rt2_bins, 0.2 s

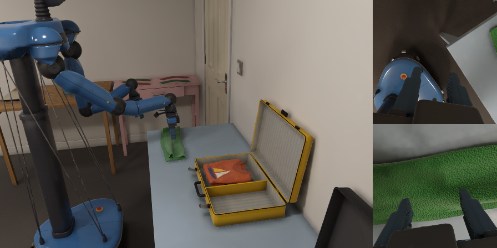R 611 24 64, 0 0 -100, 1 -100 0, 69. L 419 247 117, 10 10 -99, 71 -70 0, 39. Base. Camera 476 -1586 831, 13 91 -40, 99 -15 -4

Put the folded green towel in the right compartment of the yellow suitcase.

0 128 128 120 128 128 128 68 128 128 128 128 128 128 150 128 128 128
